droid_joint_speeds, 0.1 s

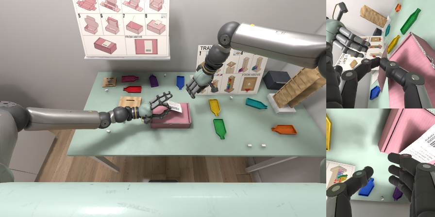R joints 94 35 -103 86 -70 9 26, 595 -167 963, 2 19 -98, -44 88 16, 25, tips 0 -22 144, 23 21 146, 0 21 146, -23 21 146. L joints 63 42 -116 95 25 25 85, 504 -25 938, 20 -98 -9, -40 1 -92, 0, tips 0 6 143, 23 -85 142, 0 -5 146, -23 -77 145. Torso joints 793. Base. Head 0 56. Camera 127 1 1507, 56 0 -83, 0 -100 0

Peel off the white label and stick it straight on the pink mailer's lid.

[0.04, -0.40, -0.20, -0.44, 0.05, 0.18, -1.06, 0.83, 0.000, 0.044, -0.007, 0.000, -0.019, -0.002, 0.000, -0.019, -0.002, 0.000, -0.018, -0.002, 0.02, 0.01, 0.03, 0.00, -0.20, -0.01, 0.28, 1.00, 0.000, 0.000, 0.000, 0.000, 0.000, 0.000, 0.000, 0.000, 0.000, 0.000, 0.000, 0.000, -0.001, 0.000, 0.000, 0.00, 0.00, 0.00]
